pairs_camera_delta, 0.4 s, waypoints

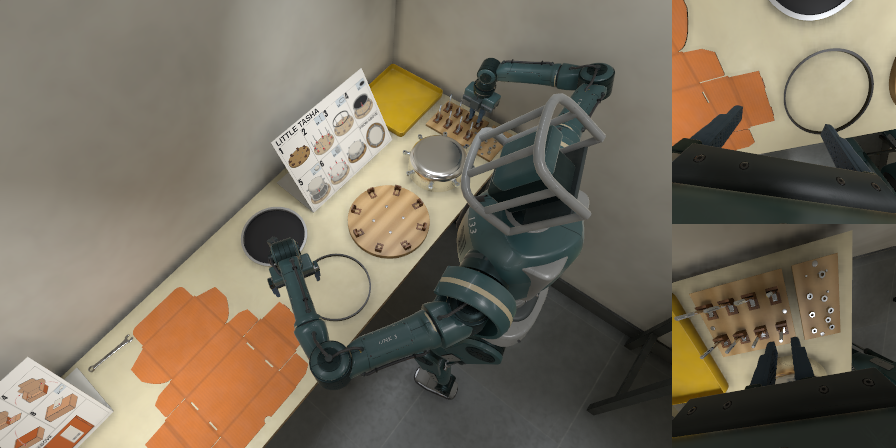R 490 -375 1612, 7 48 88, 75 55 -36, 20. L -109 171 1304, 7 49 87, 92 -36 13, 110. Base. Camera 1381, -6 -48 -88

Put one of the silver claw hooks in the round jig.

R: position x=+0 y=+3 z=+5 rotation rx=-0.3 ry=+0.0 rz=-0.5 | L: position x=+0 y=+0 z=+0 rotation rx=+0.0 ry=-0.1 rz=-0.1 | base forward=+0 left=+0 turn_left=+0.0
